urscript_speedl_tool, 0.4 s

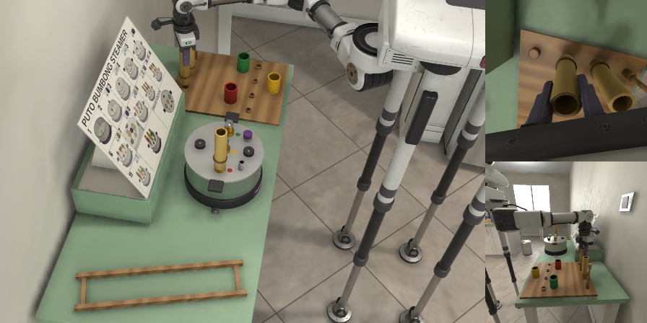R -119 1341 1520, 0 100 0, -29 0 96, 32. Base. Camera 1481, 4 77 63, 100 -5 0

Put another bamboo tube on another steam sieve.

speedl(in_tool([-0.006, -0.126, -0.157, 0.00, 0.00, 0.00]), a=5)
rq_move(254)
set_base([0.000, 0.000, 0.000])
